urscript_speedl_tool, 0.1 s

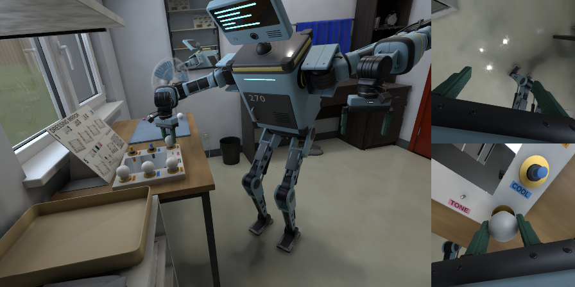R -268 401 1045, -1 100 0, -85 -1 53, 48. L 482 302 725, 1 100 0, -95 1 32, 110. Base. Camera 474, -3 39 92, 100 9 0

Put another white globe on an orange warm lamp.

speedl(in_tool([0.003, 0.004, 0.002, -0.01, 0.00, 1.89]), a=5) # right
rq_move(157) # right
speedl(in_tool([0.000, 0.000, 0.000, 0.00, 0.00, 0.00]), a=5) # left
rq_move(0) # left
set_base([0.000, 0.000, 0.00])
